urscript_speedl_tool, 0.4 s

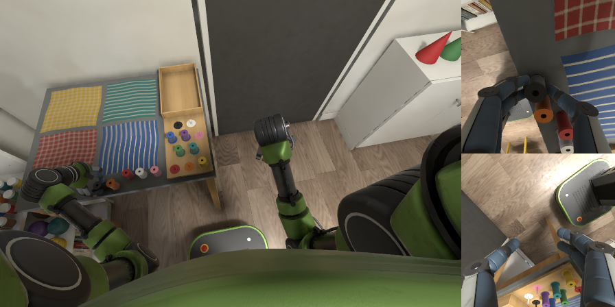R 128 674 354, 0 100 0, -33 0 -94, 60, tips 0 -39 145, 12 38 146, -12 38 146. L -512 772 242, 0 100 0, 16 0 99, 23, tips 0 19 145, 12 -21 147, -12 -21 146. Base. Camera 808, 0 90 44, 100 0 0

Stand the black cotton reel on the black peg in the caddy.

speedl(in_tool([0.000, 0.000, 0.000, 0.00, 0.00, 0.00]), a=5) # right
rq_move(133) # right
set_thumb([0.000, 0.000, 0.000]) # right
set_index([0.000, 0.000, 0.000]) # right
set_middle([0.000, 0.000, 0.000]) # right
speedl(in_tool([-0.015, 0.022, -0.137, 0.00, -0.02, 0.02]), a=5) # left
rq_move(239) # left
set_thumb([0.000, 0.000, 0.000]) # left
set_index([0.000, 0.000, 0.000]) # left
set_middle([0.000, 0.000, 0.000]) # left
set_base([0.000, 0.000, 0.000])
